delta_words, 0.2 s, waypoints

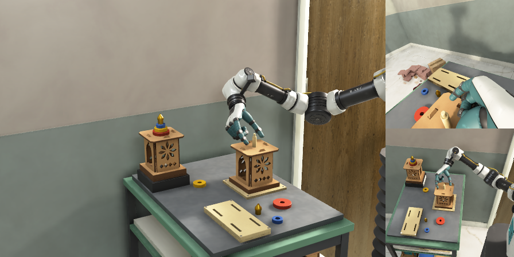R 187 554 1602, 56 68 -48, -66 1 -75, 48, tips 15 3 124, 15 90 125, 6 43 74, -10 40 66, -21 39 60. Base. Camera 748, -1 31 95, 100 2 0

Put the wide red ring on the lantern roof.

R up 7 open 1t500500500i500501500m500500500r500500500l500500499 B500500500
